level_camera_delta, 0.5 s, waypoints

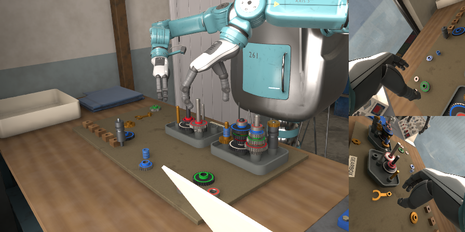R -55 303 1055, 0 100 0, -10 0 -99, 31, tips 16 24 125, 24 70 126, 7 70 125. L 65 214 692, 0 100 1, 95 -1 32, 79, tips 15 1 124, 24 -94 125, 6 -94 125. Base. Camera 1227, -2 34 94, 100 6 0

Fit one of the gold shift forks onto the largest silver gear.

R438539592501448500499t500500500i500501500m500500500 L500500500t500500500i500500501m500500500 B500500500
